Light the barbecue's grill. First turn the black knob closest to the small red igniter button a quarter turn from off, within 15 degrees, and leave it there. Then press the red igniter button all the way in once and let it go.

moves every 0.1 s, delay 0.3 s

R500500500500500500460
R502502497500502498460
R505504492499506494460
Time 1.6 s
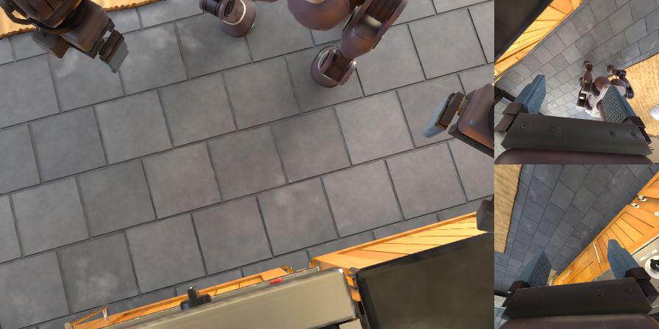C581 R447673319500600501587500450094e386637380 L571652280499600500413499549094e653621306

R509508484498511488500
R512511478498515483460
R516513472497519479470
R517514468497521477500
R518516466496523475500
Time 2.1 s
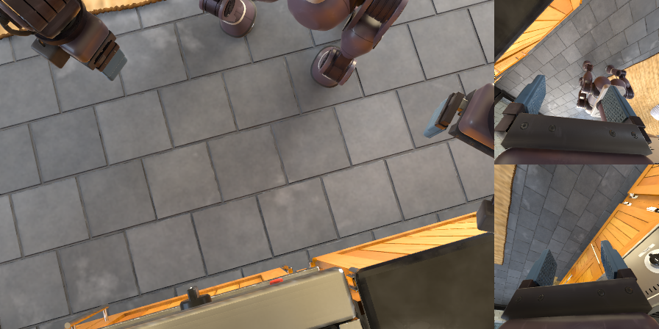C581 R448674316508600499582493444074e387639379 L571652280499600500413499549094e653621306

R517516465496523475500
R517516465496523475500
R516515465496523475500
R515515465496524474500e509533502
R514515465496524474500
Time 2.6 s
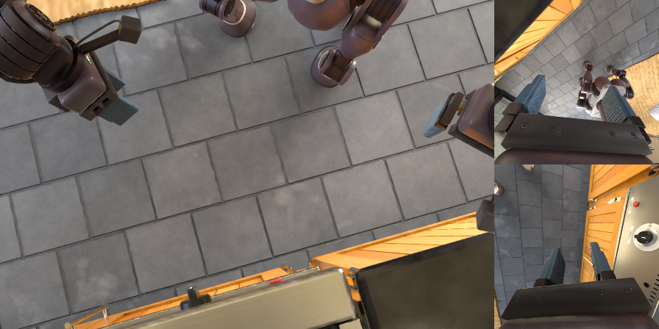C581 R458683298547587483542461418044e389653378 L571652280499600500413499549094e653621306

R514515464496524474500
R513516464496524475500
R512515464496524475500
R512515464496523475500
R512515464496523475500
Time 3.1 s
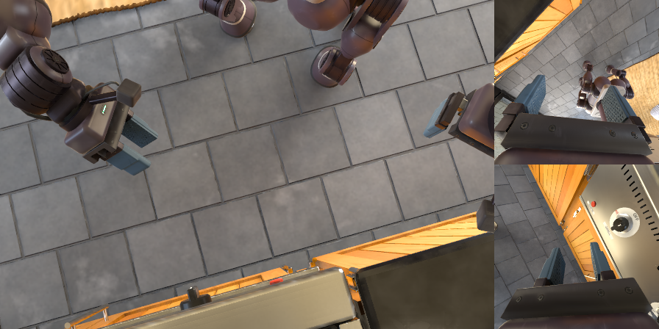C581 R466691280567559454486450415044e395670378 L571652280499600500413499549094e653621306

R510516465496524475500
R509516465496524474500
R509515465496524474500
R509514466496523476500
R508514470496521478500
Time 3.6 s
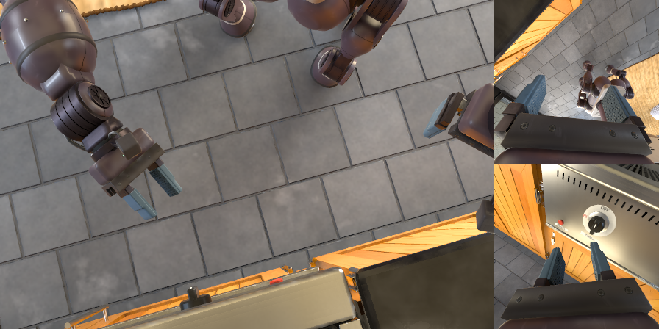C581 R471698264562530427438462431044e408690376 L571652280499600500413499549094e653621306

R505513475497518482500
R503510481498514486500e564528497
R502507487498510490500
R502505492499507493500
R501503495
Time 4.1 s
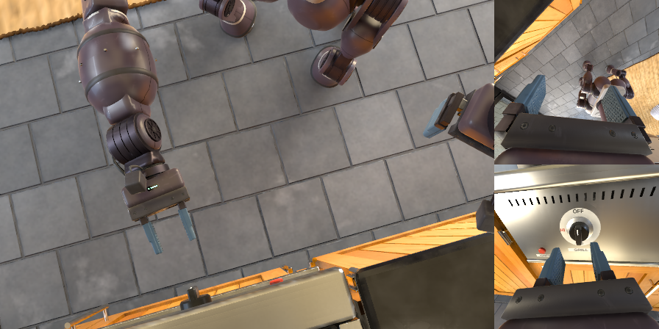C581 R476706247536504407407493464044e437712374 L571652280499600500413499549094e653621305

R501501498500502499500
hold
hold
R500500498500500500487
R504502491
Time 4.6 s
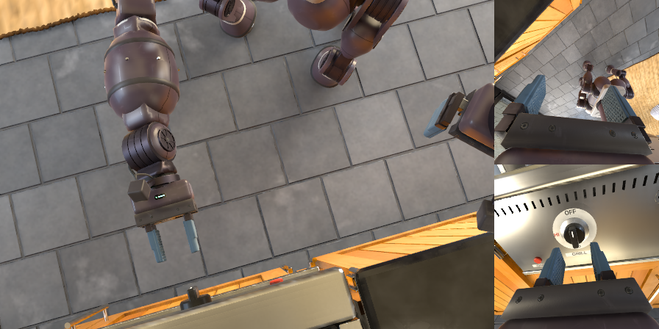C581 R476708244528500404404500472044e452717373 L571652280499600500413499549094e653621306

R508504483
R511505476e508488478
R511505474500501500500e506485475
R510502476e500483476
R506501481500500500469e496483479
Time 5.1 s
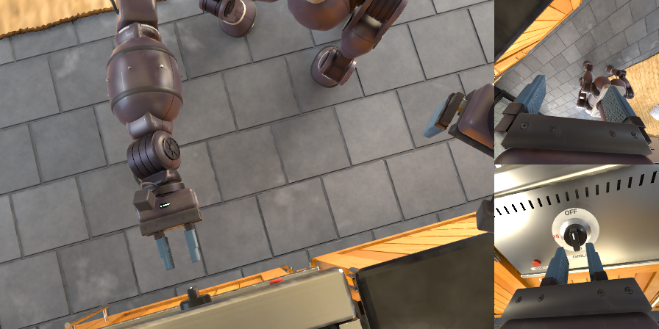C581 R479709240528500404404500472031e452715370 L571652280499600500413499549094e653621306

R503501487e497487486
R502500492e498492491 L500500500
Re499495494
hold
hold
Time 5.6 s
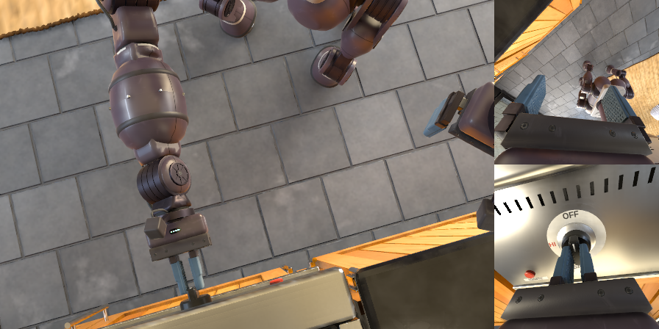C581 R482710231527500404404500473014e453708360 L571652280499600499413500549094e653621306

R502500494500500502500
R502500494497500512500
R503500494493500526500
R503500494489501541500
R503500494487501550500
R504500495486501555500
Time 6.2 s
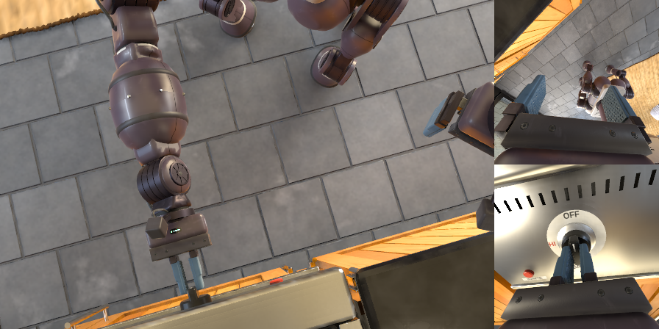C581 R482710231527500404404494473014e452707360 L571652280499600500413499549094e653621306

R504501495486501556500
R505501495486501554500
R505501495487500550500
R506502495490500540500
R506503495493500529515
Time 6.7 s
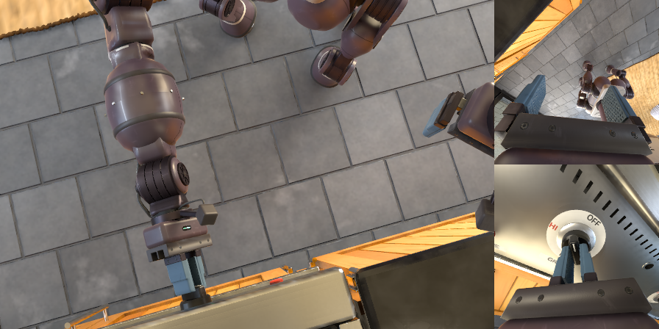C581 R481710231527499404442420484014e450706359 L571652280499600500413500549094e653621306

R506503495496500517500
R506503495498500508500
R506504495500500503500
hold
hold
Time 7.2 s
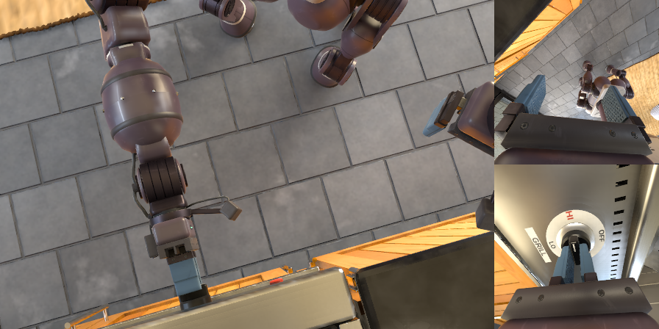C581 R481709230527499404500400501014e448705358 L571652280499600500413500549094e653621306

hold
R500501501
hold
hold
hold
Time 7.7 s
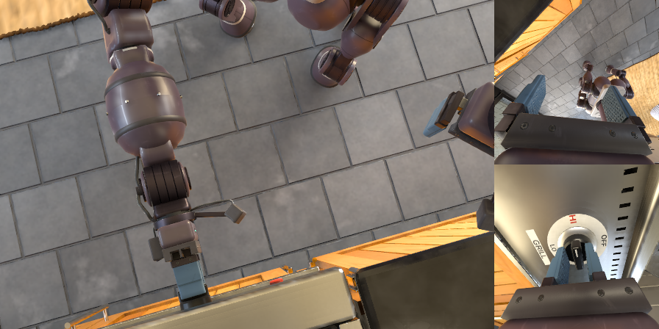C581 R482710229527500404502400501029e450705357 L571652280499600499413499549094e653621306

hold
hold
hold
R500500505
R500500510
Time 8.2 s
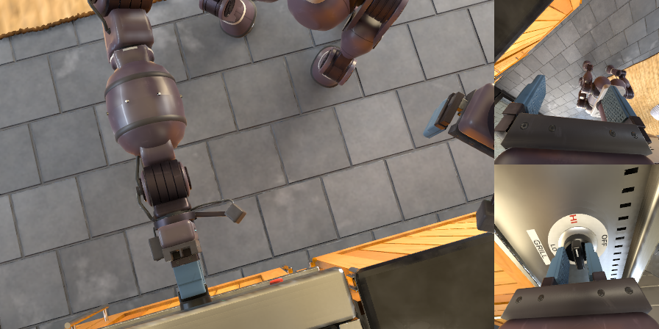C581 R482710229527500404502400501029e450705358 L571652280499600500413499549094e653621306

R500501516
R503501519500500500471
R514506522
R527511522
R537519520
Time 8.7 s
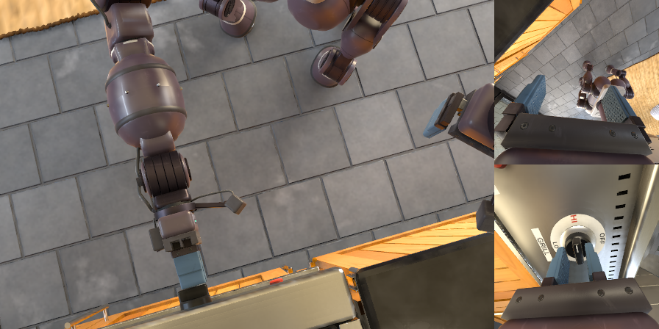C581 R483710234527500404502400500029e449708361 L571652280499600500413499549094e653621306

R540524515
R542527509
R542527502
R537525495
R530519488
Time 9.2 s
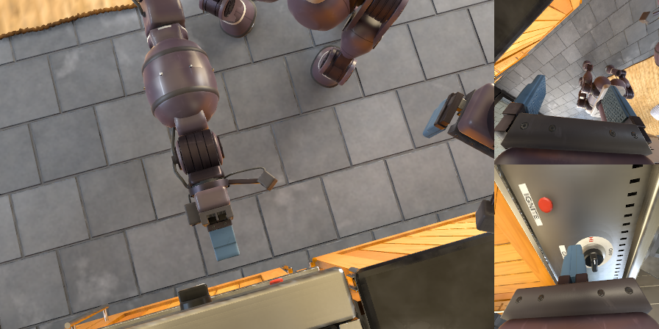C581 R498718244527500404502400500000e461718371 L571652280499600500413499549094e653621305

R521512484
R514506482
R507503483
R505501484
R503501486e510488485
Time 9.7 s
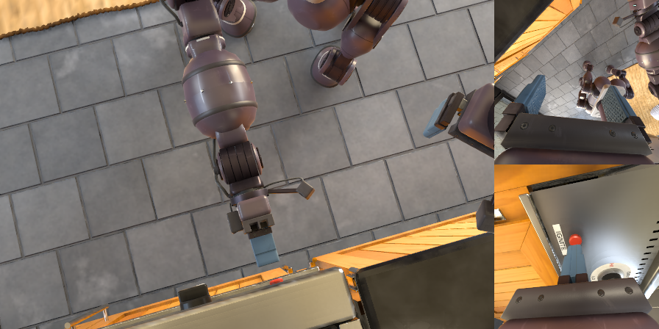C581 R513728241528500404502400501000e477716367 L571652280499600500413499549094e653621306

R504499487e510488486
R503500489e506489487
R504499487e504487485
R504499486500500500500e503486484
R504499485e503485483
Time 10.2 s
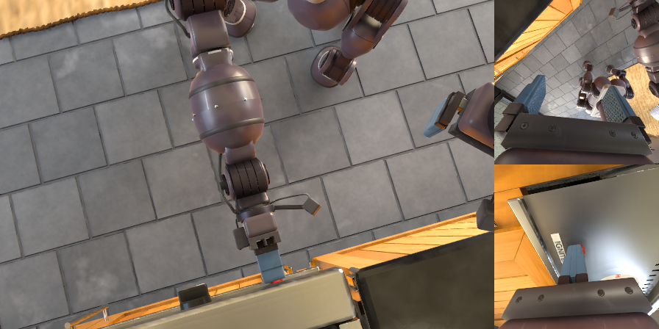C581 R516729234527500404502400501000e482710359 L571652280499600500413499549094e653621306

Re503485483
hold
hold
hold
R504499484
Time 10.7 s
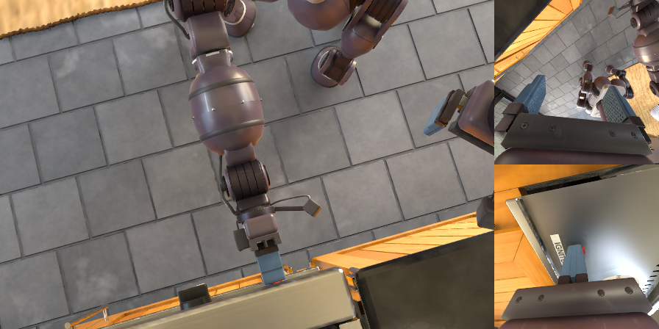C581 R516729233527500404502400501000e482709358 L571652280499600499413500549094e653621306

R505499483
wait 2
R502500492
R500500500500500500540
R498500508500500500540
R495500518501500500540
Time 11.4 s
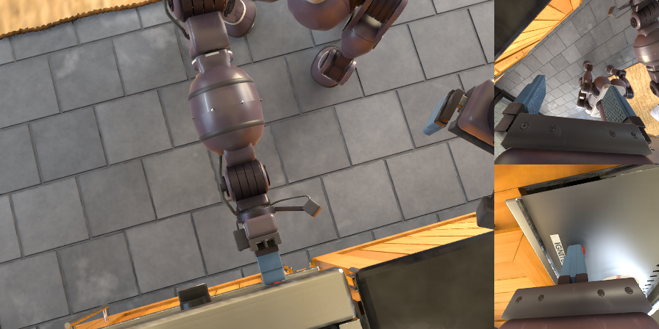C581 R516729233527500404502400501000e482708358 L571652280499600499413500549094e653621306

R487498528501500500540
R481497534500500500540
R474494532499500500540
R470492527500500500540
R470491519500500500540
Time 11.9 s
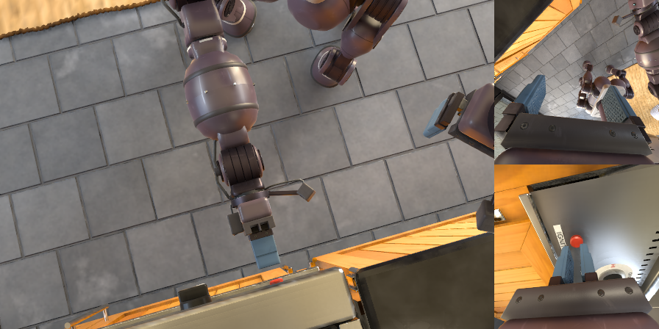C581 R513728240527500404502400500015e478715367 L571652280499600500413499549094e653621306

R475492512500500500536
R482494506
R488496504
hold
R499499500
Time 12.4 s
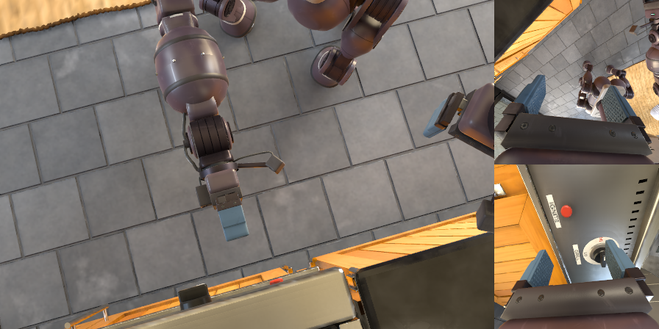C581 R499724252527500404502400500093e465722379 L571652280499600500413499549094e653621306

hold
hold
hold
R500500500
hold
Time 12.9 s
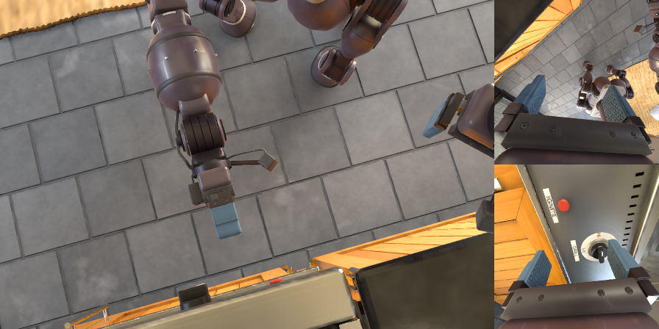C581 R496723253527500404502400500094e462722380 L571652280499600500413499549094e653621306

hold
hold
hold
hold
hold
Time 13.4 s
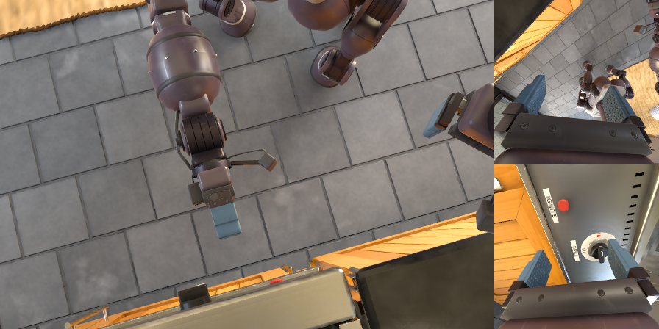C581 R496723253527500404502400500094e462722380 L571652280499600500413499549094e653621306

done
